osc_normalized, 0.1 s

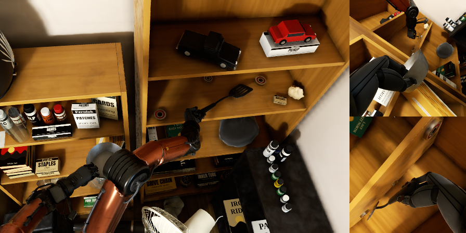R 36 -830 1184, -29 -91 -28, 95 -24 -20, 3, tips 14 31 105, 19 62 108, 5 31 74, -9 36 47. L 215 -402 1125, -2 -56 -83, 16 82 -55, 0, tips 14 -34 104, 18 -44 106, 5 -42 105, -10 -46 101. Camera -170 -172 2214, 23 -48 -85, -82 -57 10

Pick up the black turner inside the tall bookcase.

[-0.054, 0.013, 0.018, -0.010, 0.105, 0.087, 1.00, 0.000, 0.000, 0.000, 0.000, 0.000, 0.000, 0.000, 0.000, 0.000, 0.000, 0.000, 0.000, 0.000, 0.000, 0.000, 0.000, 0.000, 0.000, 1.00, 0.000, 0.000, 0.000, 0.000, 0.000, 0.000, 0.000, 0.000, 0.000, 0.000, 0.000, 0.000]
